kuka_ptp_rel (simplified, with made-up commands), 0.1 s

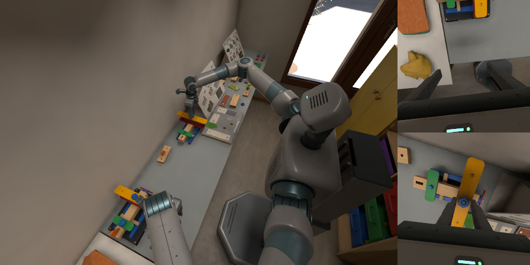R joints 95 47 -105 87 -86 78 -146, 664 -350 138, 0 0 -100, 8 -100 0, 41. L joints -20 120 22 128 113 -72 45, 430 393 298, 0 0 -100, 0 -100 0, 128. Torso joints 688. Base. Camera 273 511 1052, 24 -60 -76, -93 -36 0

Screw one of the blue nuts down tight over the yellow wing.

R: PTP_REL {A1 0.00, A2 -0.22, A3 -0.01, A4 -0.35, A5 0.12, A6 0.13, A7 -0.24}
R: GRIP(0.7)
